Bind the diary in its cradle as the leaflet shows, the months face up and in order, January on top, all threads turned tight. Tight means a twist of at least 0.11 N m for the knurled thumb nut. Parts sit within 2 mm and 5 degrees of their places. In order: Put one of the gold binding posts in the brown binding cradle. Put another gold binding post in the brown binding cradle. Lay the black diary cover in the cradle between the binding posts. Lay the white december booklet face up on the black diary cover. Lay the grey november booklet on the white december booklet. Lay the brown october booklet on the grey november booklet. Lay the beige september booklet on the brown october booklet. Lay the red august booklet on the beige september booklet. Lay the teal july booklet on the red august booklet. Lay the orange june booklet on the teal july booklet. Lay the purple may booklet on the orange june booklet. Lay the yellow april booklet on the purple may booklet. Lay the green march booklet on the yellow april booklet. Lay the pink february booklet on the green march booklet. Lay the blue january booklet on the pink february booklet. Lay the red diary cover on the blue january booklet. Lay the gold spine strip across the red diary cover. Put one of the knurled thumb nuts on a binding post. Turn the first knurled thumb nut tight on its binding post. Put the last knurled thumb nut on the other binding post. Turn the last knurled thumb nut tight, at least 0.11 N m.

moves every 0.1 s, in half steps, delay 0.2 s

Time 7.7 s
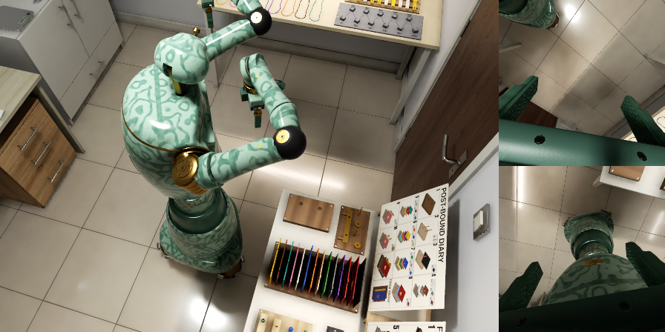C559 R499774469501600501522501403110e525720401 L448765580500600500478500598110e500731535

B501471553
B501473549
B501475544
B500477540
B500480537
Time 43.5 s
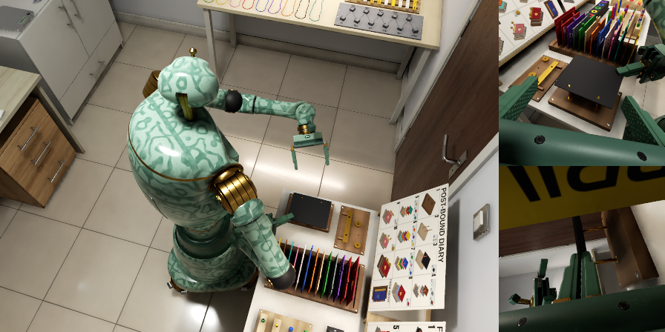C559 R536859409590504543499600493002e518813337 L554832447514544411402520494110e475805508

R500510500498500501500
R500512500494500501500
R500512502491500502500
R500510502491500502500
R500510502491500502500
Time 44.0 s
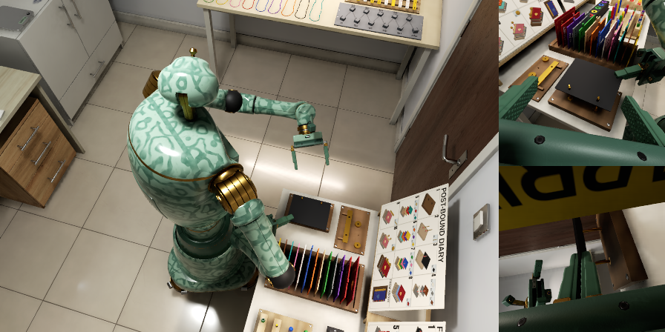C559 R536862409590506543498600490002e518814338 L554832447514544411402520494110e475805508

R500512500493500503500
R500512500493500503500
R500510502491500502500
R500510502491500502500
R500510500493500503500
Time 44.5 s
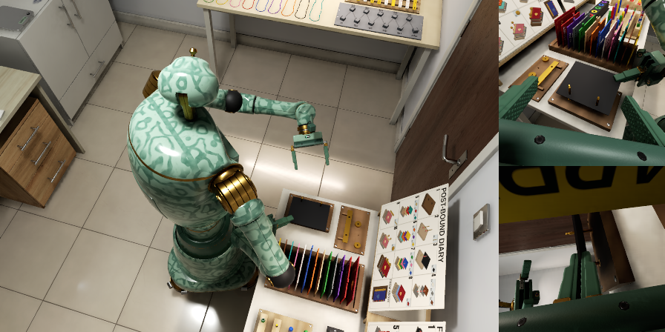C559 R537866409590511543496598483002e518814339 L554832447514544411402520494110e475805508

R500508500496500501500
R498504500496500501500
Re507500506
R500500500
hold
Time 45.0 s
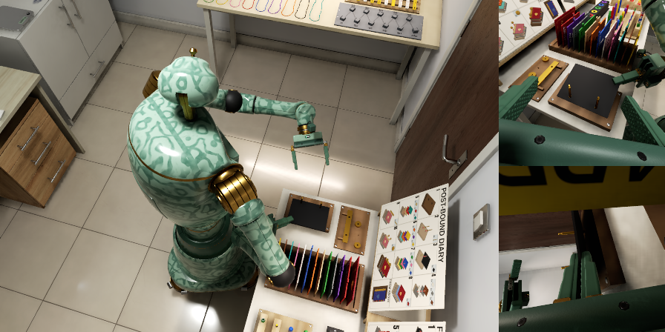C559 R537868409590516542494597477002e518814339 L554832447514544411402520494110e475805508

hold
hold
R498498500500500500510
hold
hold
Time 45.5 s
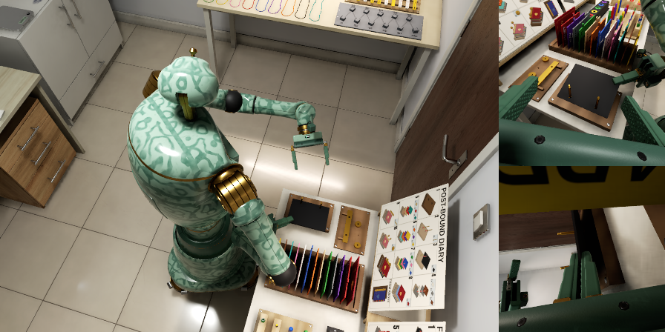C559 R537868409590516542494597476002e519814340 L554832447514544411402520494110e475805508

R500500500
R497500497
R491500494
R485496486
R478490480499498498500
R472474479497494497500
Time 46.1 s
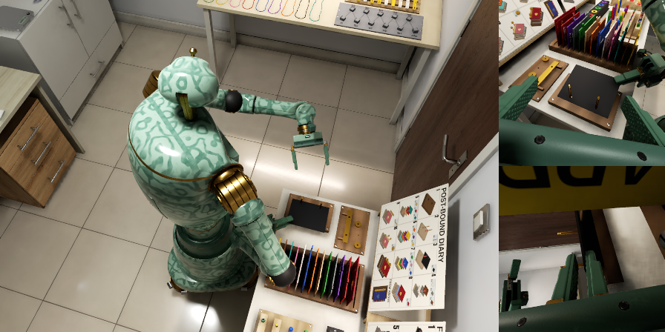C559 R536868408590516542494597476012e519814340 L554832447514544411402520494110e475805508

R473452485491490494500
R476424496485486492500
R482398506482482490500
R486390507478476487500
R492396498477472484500
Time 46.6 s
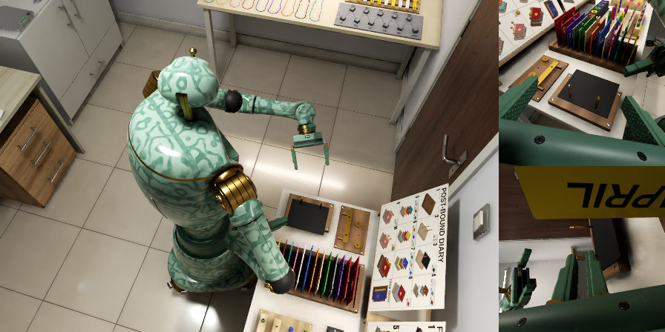C559 R529855405586516548500595468012e519805329 L554832447514544411402520494110e475805508

R497410479474470481500
R503434453472468481500
R506456430468464480500
R510474412464462477500
R513482402464460477500
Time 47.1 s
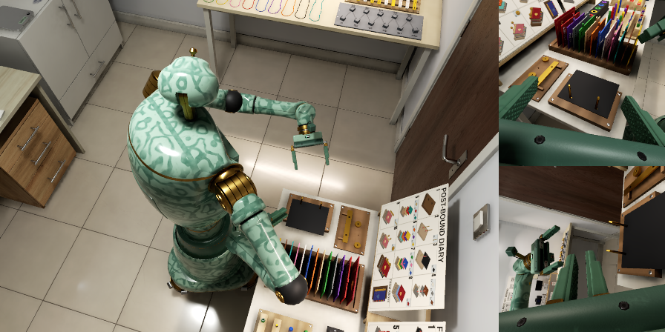C559 R527833400575519563521584450012e525783319 L554832447514544411402520494110e475805508

R515486401464460479500
R513490400464462479500
R513500402462462479500e491412510
R509512408464462479500
R508526414464462479500
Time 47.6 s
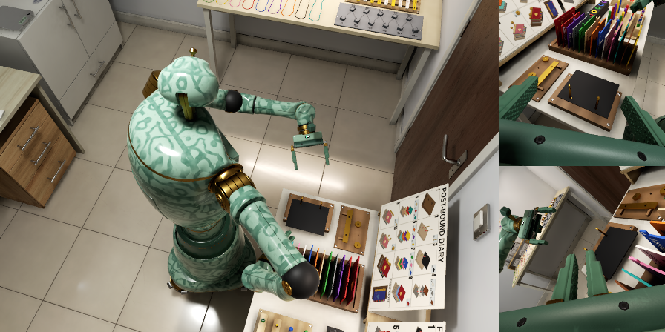C559 R530828375554530579556557440012e526746316 L554832447514544411402520494110e475805508

R506536415464462479500
R505542417464462479500
R505546419464464479500
R505548425463464481500
R506546440469470484500
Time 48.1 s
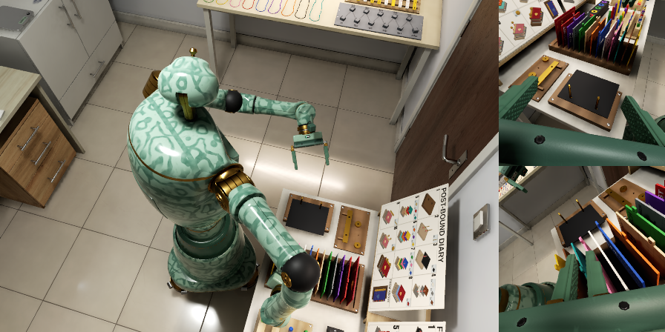C559 R533837348530552580587520454012e526738318 L554832447514544411402520494110e475805508

R507544463477478486500
R509542490484484490500
R510540517491492496500
R509536531
R509532533
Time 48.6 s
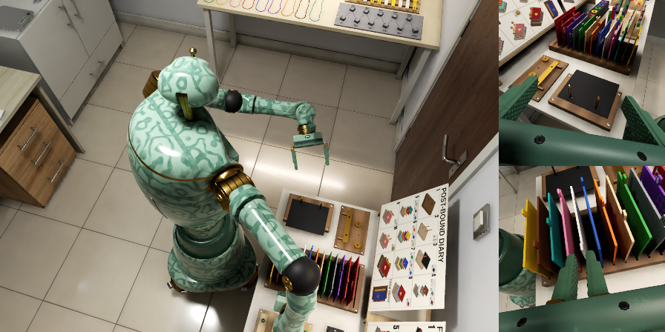C559 R535848337521566573596500472012e526743317 L554832447514544411402520494110e475805508

R506524528
R504516519
R502510511
hold
hold
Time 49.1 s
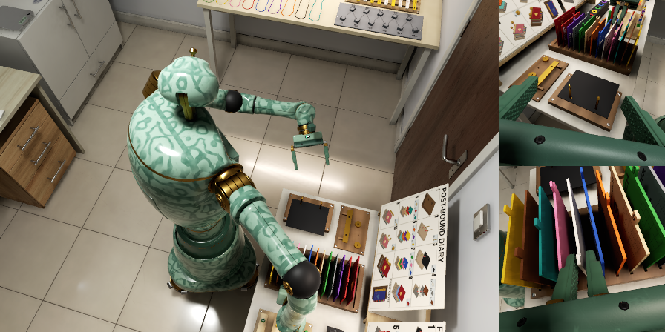C559 R537856344520567572596500473012e527748317 L554832447514544411402520494110e475805508

hold
R500498500500500500488
hold
hold
hold
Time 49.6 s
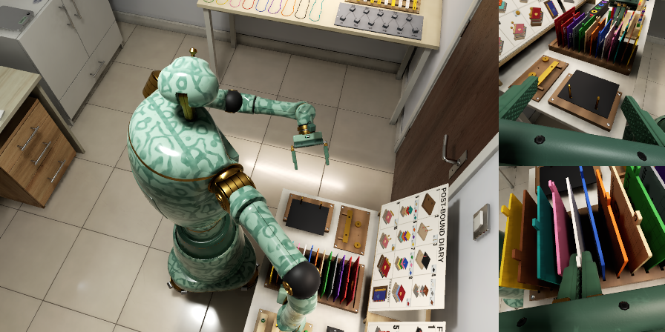C559 R537857345520567572596500473003e527748316 L554832447514544411402520494110e475805508

R498492501
R498476501
R500452500
R500424500
R500402500
R500386502
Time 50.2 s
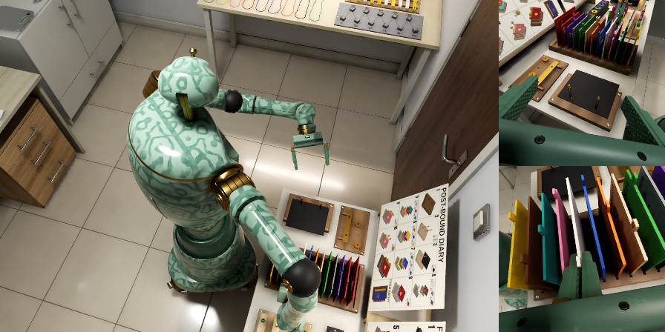C559 R537849345521567571596500472003e526738318 L554832447514544411402520494110e475805508

R501388506504502501500
R499400512509506504500
R499426522519512508500
R500454535526520512500
R500480545533528516500
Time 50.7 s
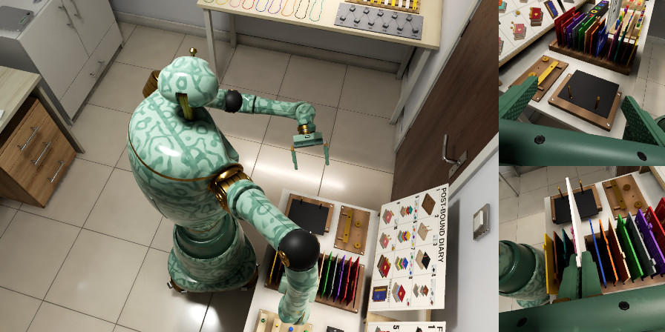C559 R537824346521566572595502470003e523718326 L554832447514544411402520495110e475805508

R498496551539532519500
R499504555542534522500
R500506560540534522500
R501508566540536522500
R502512572540536522500
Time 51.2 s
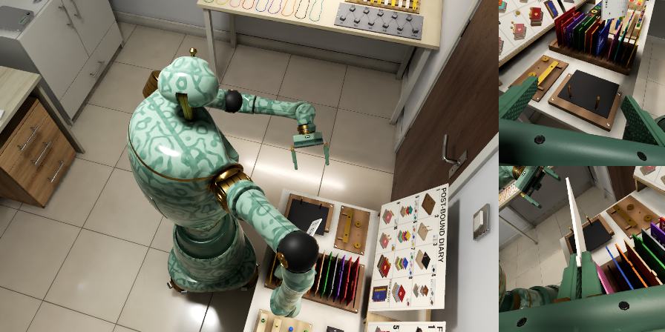C559 R537818360534543583581532450003e523724323 L554832447514544411402520494110e475805508

R501514576540534522500
R502516579540534522500
R503516583540534522500
R501518582538534521500
R502522581540536524500
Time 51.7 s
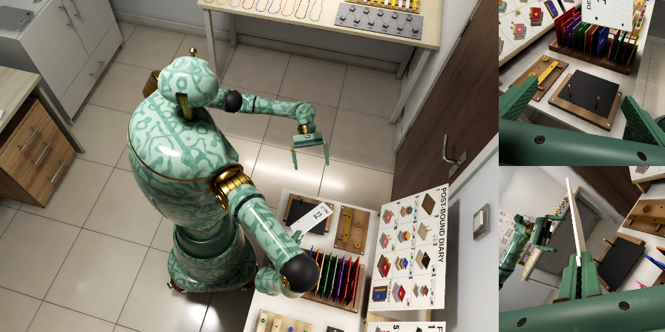C559 R538822378553522582555564447003e525741317 L554832447514544411402520494110e475805508

R502528579540534522500
R502534579538534521500
R502538572538534521500
R498548561536532521500
R497564547532530520500
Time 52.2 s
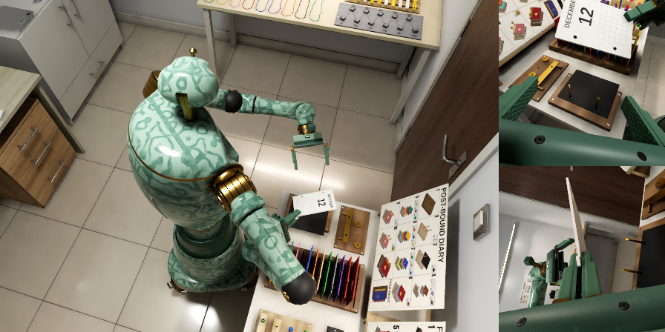C559 R539830402577506564521592466003e527784321 L554832447514544411402520494110e475805508

R495574530527524517500
R492578515522518513500
R493572504516512510500
R496558501509508506500
R498540500503506503500e495522521
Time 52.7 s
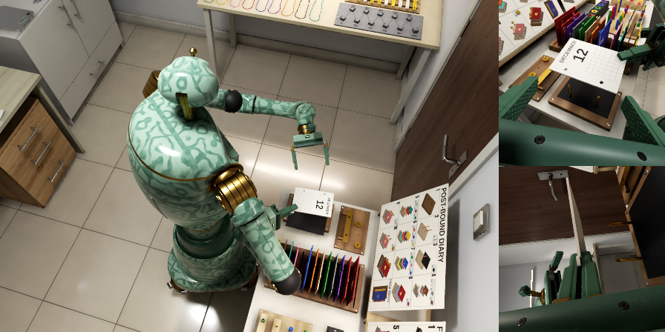C559 R539846412588504547502599488003e521807332 L554832447514544411402520494110e475805508

R498522500
R498510500
hold
hold
hold
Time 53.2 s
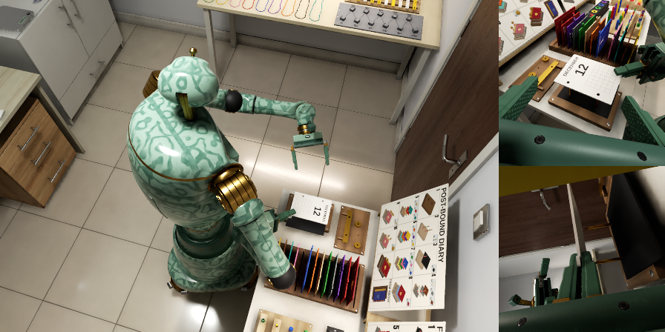C559 R538856412590504543499600492003e519812337 L554832447514544411402520494110e475805508

R500500500
R498502500502498500500
R496504499
R499506498
R498508500
R498508500
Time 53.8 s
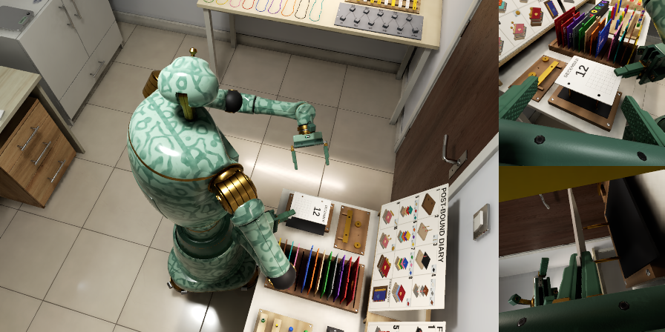C559 R538857412590504544499600493003e519812337 L554832447514544411402520494110e475805508

R498510500
R498510500
R500510500
R500510500
R500510500498500500500
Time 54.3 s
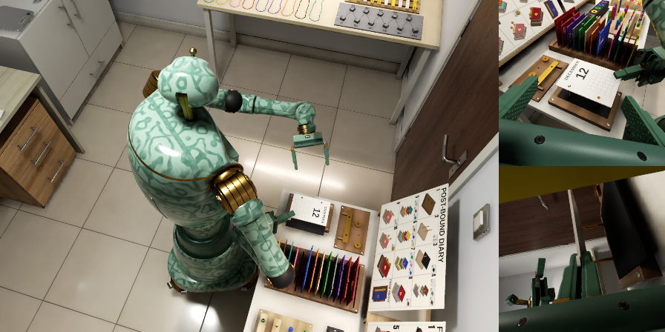C559 R538860411590504544499600493003e518814338 L554832447514544411402520494110e475805508

R498510500496500499500
R498510501496500501500
R500510502493500503500
R500510500491500502500
R500512500491500502500
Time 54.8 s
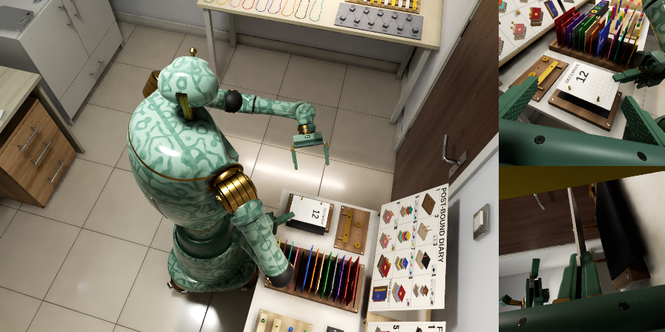C559 R538863412590506544498600490003e517815339 L554832447514544411402520494110e475805508

R500512502491500502500
R500510502491500502500
R500510500491500502500
R500512500491500502500
R500510500493500503500
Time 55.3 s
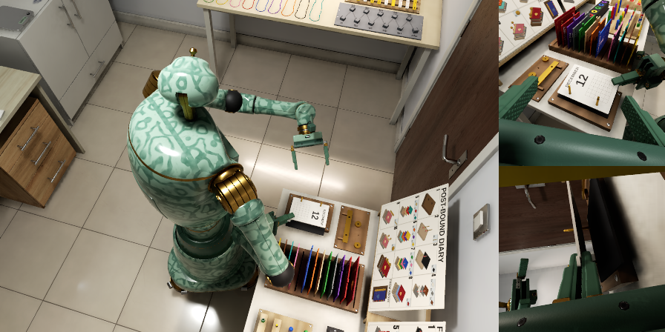C559 R538867412590512543496598481003e518815340 L554832447514544411402520494110e475805508

R498506500495500503500
R498502500
R500502500498500500500
R500500500
hold
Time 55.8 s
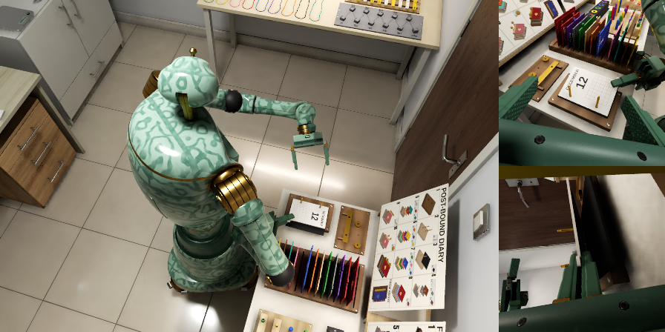C559 R538868412589515542494597477003e518815340 L554832447514544411402520494110e475805508

hold
R500500500500500500510
R500500500500500500509
hold
hold
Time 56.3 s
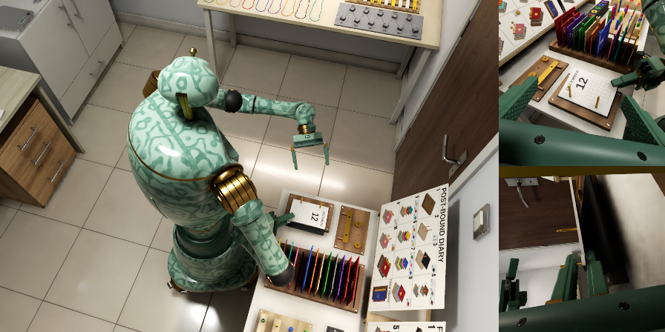C559 R538869412589516542494597477012e518815340 L554832447514544411402520494110e475805508

R497498497
R492498492
R483496486
R476490480499498498500
R472474481495494497500
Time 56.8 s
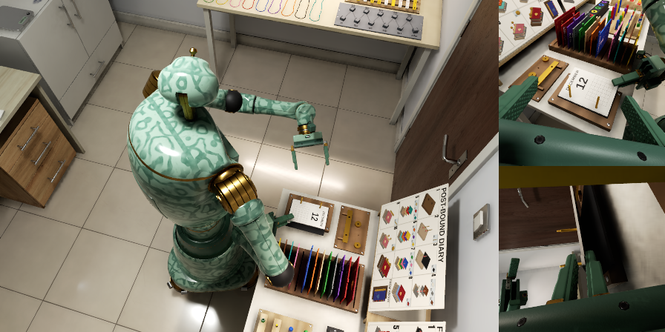C559 R536868410589516542494597477012e517815339 L554832447514544411402520494110e475805508

R472450487491490494500
R476422496488486491500
R482396506482480490500e524446460
R490386506477476486500e532430458
R499394496475474484500e533414454
